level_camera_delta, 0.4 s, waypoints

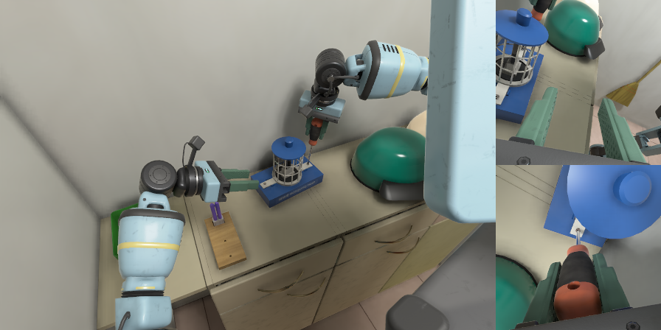R 171 499 626, -3 99 10, -89 -7 45, 31. L -26 472 425, 88 36 31, 41 -24 -88, 44. Base. Camera 690, -4 71 71, 100 6 0

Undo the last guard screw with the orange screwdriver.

R499501499503404491469 L500500500500500500500 B500500500
